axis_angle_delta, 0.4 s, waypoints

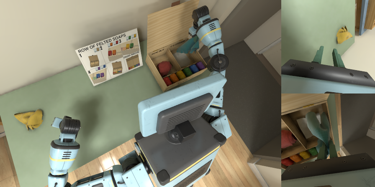R 582 -531 1052, -25 -24 -94, -1 -97 25, 9. L 478 504 976, 38 43 -81, 58 58 58, 30. Base. Camera 225 214 1868, 22 -23 -95, -48 -87 10

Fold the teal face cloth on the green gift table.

right position: 0.0 0.0 0.0; gripper: 0.6
left position: 0.0 0.0 0.0
base: 0.0 0.0 0.0
